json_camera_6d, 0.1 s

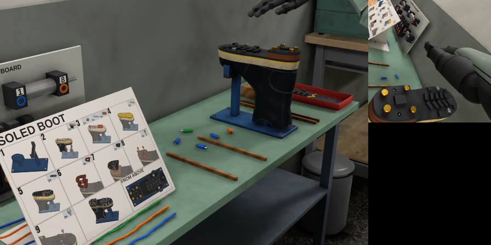R 329 -309 1603, -25 91 32, -95 -17 -26, 35, tips 75 120 92, 34 168 120, 6 179 127, -22 165 124. Base. Camera 1453, 0 -93 -38
{"arm": {"position": [0.329, -0.309, 1.603], "rotation": [0.188, 0.370, -0.910, -0.949, -0.170, -0.265], "gripper": 0.035, "thumb": [0.075, 0.120, 0.092], "index": [0.034, 0.168, 0.120], "middle": [0.006, 0.179, 0.127], "ring": [-0.022, 0.165, 0.124]}, "base": [0.000, 0.000, 0.000]}

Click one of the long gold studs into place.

{"arm": {"position": [0.329, -0.309, 1.603], "rotation": [0.188, 0.371, -0.910, -0.949, -0.170, -0.265], "gripper": 0.017, "thumb": [0.071, 0.104, 0.103], "index": [0.023, 0.124, 0.149], "middle": [0.005, 0.136, 0.150], "ring": [-0.022, 0.144, 0.138]}, "base": [0.000, 0.000, 0.000]}
